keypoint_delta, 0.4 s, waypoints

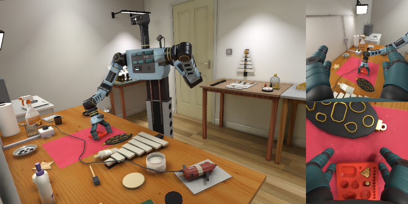R -375 540 1124, 32 91 -25, -61 0 -79, 91, tips 19 -53 131, 19 54 131, -19 55 131, -19 -55 131. L -67 56 945, -94 7 33, 34 2 94, 112, tips 19 66 131, 19 -66 131, -19 -66 131, -19 66 131. Base. Camera 568, -2 29 96, 100 7 0

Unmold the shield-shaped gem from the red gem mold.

R466446525500497495506497502t500500500i500500500m500497501r500502501 L500500501500499499500499499 B500500500
